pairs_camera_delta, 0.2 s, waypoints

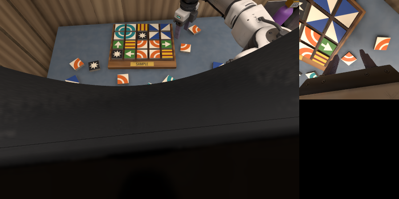R 153 -326 697, 0 40 92, 65 -69 30, 64. Base. Head -6 66. Camera 578, 0 -41 -91

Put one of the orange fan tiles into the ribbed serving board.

position x=+67 y=-51 z=+45 rotation rx=+0.6 ry=+4.3 rz=+9.0 | base forward=+0 left=+0 turn_left=+0.0 | head pan=+0.8 tilt=-0.5
